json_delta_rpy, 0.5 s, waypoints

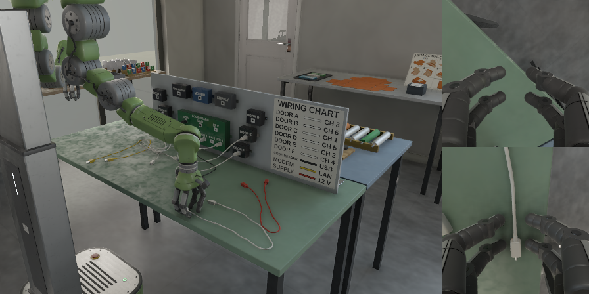R 148 -581 15, 0 0 -100, -100 1 0, 24, tips 19 -20 146, 18 20 146, -18 20 147, -18 -20 147. L 348 503 186, 1 -1 -100, 72 69 0, 24, tips 19 20 147, 18 -20 147, -18 -20 147, -18 21 147. Base. Camera -581 -1344 665, 70 60 -37, 65 -76 0

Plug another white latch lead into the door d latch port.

{"right": {"position": {"x": 0.1, "y": 0.4, "z": -1.6}, "rotation": {"roll": 0.4, "pitch": 0.1, "yaw": 0.6}, "grip": 0.05, "thumb": {"thumb_x": 0.0, "thumb_y": 8.4, "thumb_z": 0.0}, "index": {"index_x": 0.0, "index_y": -8.4, "index_z": 0.0}, "middle": {"middle_x": 0.0, "middle_y": -8.2, "middle_z": 0.0}, "ring": {"ring_x": 0.0, "ring_y": 8.3, "ring_z": 0.0}}, "left": {"position": {"x": 0.8, "y": -0.1, "z": -0.2}, "rotation": {"roll": 0.4, "pitch": -0.1, "yaw": 0.4}, "thumb": {"thumb_x": 0.0, "thumb_y": 1.3, "thumb_z": -0.7}, "index": {"index_x": 0.0, "index_y": -0.2, "index_z": -0.3}, "middle": {"middle_x": 0.0, "middle_y": -0.5, "middle_z": -0.2}, "ring": {"ring_x": 0.0, "ring_y": 0.4, "ring_z": -0.2}}, "base": {"forward": 0.0, "left": 0.3, "turn_left": 0.0}}
